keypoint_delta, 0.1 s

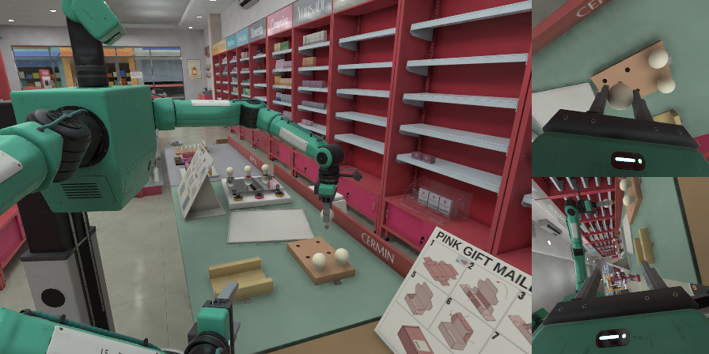R -72 435 522, 18 16 97, 1 99 -16, 74. L 201 460 998, 0 100 0, -32 0 -95, 43. Base. Camera 618, -1 30 95, 100 2 0

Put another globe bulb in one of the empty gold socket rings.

R500500501501500499501500499 L491496539508499501488500497 B500500500
